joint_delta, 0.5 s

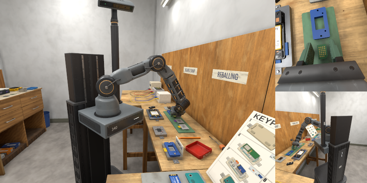R joints -53 60 89 71 51 41, 257 495 33, -53 53 -67, 70 71 1, 43. Torso joints 537. Base. Camera 678 -438 434, -64 73 -22, 75 66 1

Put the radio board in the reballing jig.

R500501499500499500493 B500500500
